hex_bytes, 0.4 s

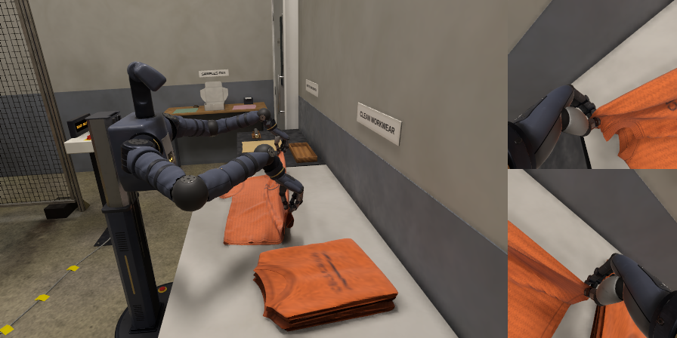R 101 535 1010, -10 100 -1, 99 10 6, 1, tips 15 34 125, 22 50 126, 5 51 126, -12 47 122, -28 49 109. L 120 535 1634, -10 99 0, -99 -10 -6, 1, tips 16 -37 124, 20 -55 125, 5 -51 127, -12 -47 122, -27 -49 109. Base. Camera 1499, -2 36 93, 100 5 0

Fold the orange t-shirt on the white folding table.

80690E94D800800800FFF8008008008008008008008008008008008008008008008026E2949810805802FF2800800800800800800800800800800800800800800800800800800
